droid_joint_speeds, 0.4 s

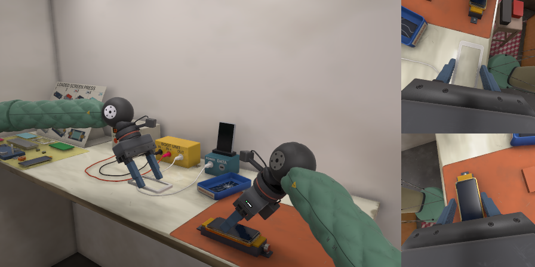R joints 75 29 -64 110 -76 80 -34, 654 86 914, -23 57 -79, 93 37 0, 57. L joints -28 97 40 133 -65 63 -24, 553 334 949, 20 -52 -83, -93 -37 0, 58. Torso joints 467. Camera 234 -439 1297, 51 82 -25, 85 -53 0

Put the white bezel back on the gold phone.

[0.05, 0.17, 0.12, -0.06, 0.18, 0.15, -0.16, 0.48, -0.23, 0.53, 0.06, -0.02, 0.04, -0.49, 0.21, 0.56, 0.000]
